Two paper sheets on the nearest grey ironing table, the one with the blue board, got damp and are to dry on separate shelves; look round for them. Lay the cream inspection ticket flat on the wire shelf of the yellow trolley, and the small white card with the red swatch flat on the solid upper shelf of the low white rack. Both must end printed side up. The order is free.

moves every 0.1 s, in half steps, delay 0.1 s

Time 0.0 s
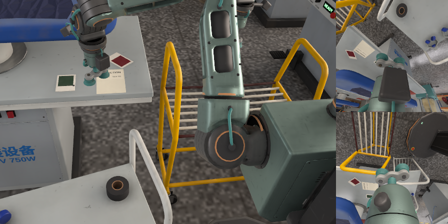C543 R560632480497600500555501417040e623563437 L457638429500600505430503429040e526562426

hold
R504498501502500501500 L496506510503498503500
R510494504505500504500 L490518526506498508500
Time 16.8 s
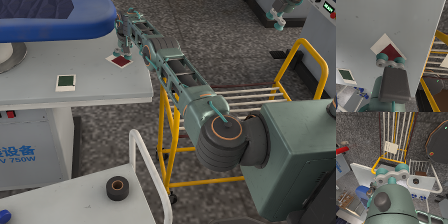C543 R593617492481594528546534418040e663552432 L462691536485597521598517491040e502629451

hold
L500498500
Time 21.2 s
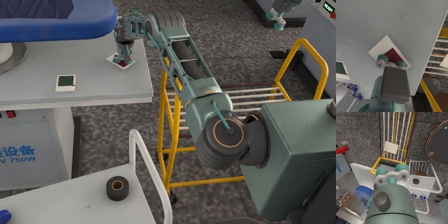C543 R594617492481594528546534418040e663552433 L463688522483595525598517500000e503597445

L481476394504486498500
L477486392504486498500e491428452
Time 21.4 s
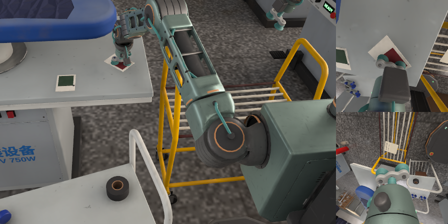C543 R594617492481594528547534418040e663552433 L462686514483595526599516504000e503591442

L474498395503484500500e488444455
L471506396503482500500e480456456
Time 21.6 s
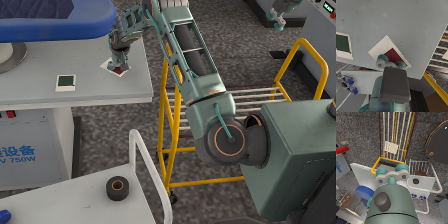C543 R593617492481594528547534418040e663552433 L460684502482594528598516509000e501583436

L470514394503482500500
L470522397503482500500
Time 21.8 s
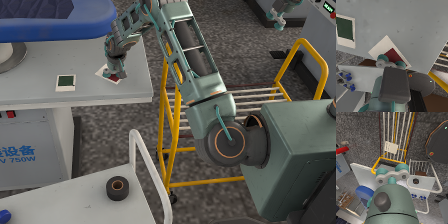C543 R594617492481594528546534418040e663552432 L457684491481594527597516516000e499578431

L469530402500482500500
L469536404500482500500
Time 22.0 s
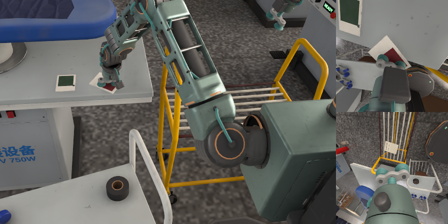C543 R593617492481594528546534418040e663552432 L454686480479594527596515523000e496575427

L471542406500482500500
L474548408500482500500
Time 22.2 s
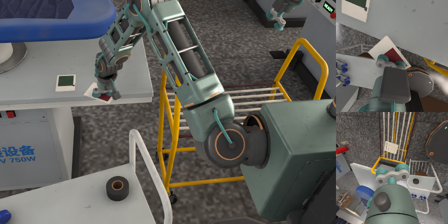C543 R594617492481594528546534418040e663552432 L450690469478594526595515529000e492575424

L475556412500482500500
L477562414497482500500
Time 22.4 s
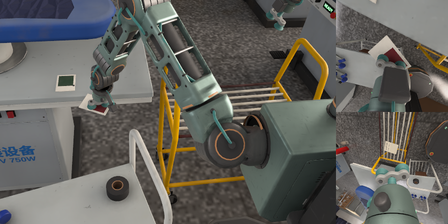C543 R594617492481594528546534418040e663552432 L448695459476594524593514535000e488576422

L477566417497482500500
L479568421497482500500
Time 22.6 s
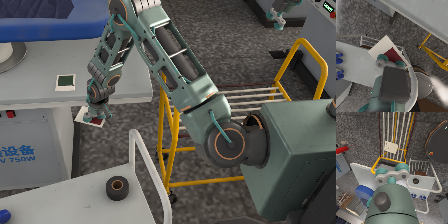C543 R593617492481594528546534418040e663552432 L445702450475594522590514541000e483580420

L482572420497482500500
L485576423497482500500
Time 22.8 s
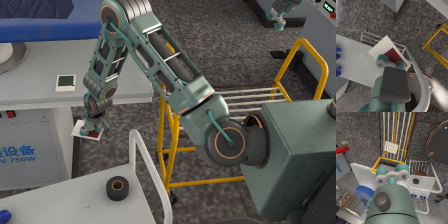C543 R594617492481594528546534418040e663552432 L443709441474595519587514547000e478585420

L486578427496484499500
L487578430496484499500
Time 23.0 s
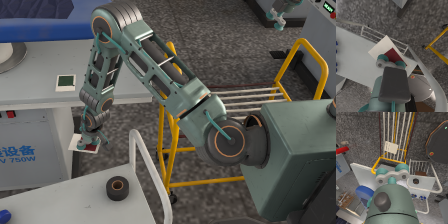C543 R594617492481594528546534418040e663552432 L441718433473595516584515553000e473591419

L490576433497486500500
L491572437497488500500
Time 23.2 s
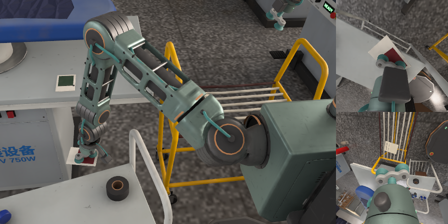C543 R593617492481594528546534418040e663552432 L440726425473595513581515557000e469599418

L493566441498488499500
L495558448500490500500
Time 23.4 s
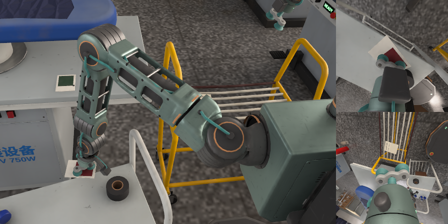C543 R593617492481594528547534418040e663552432 L439734418473596511578515561000e465606417

L497548452499494502500
L497538460499494502500
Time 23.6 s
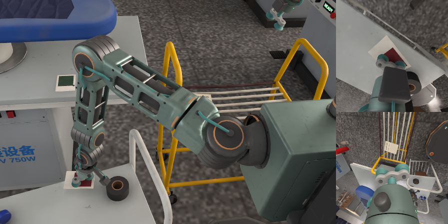C543 R593617492481594528547534418040e663552432 L438741412473596509576515564000e461612415

L499530467
L500522476500498500500
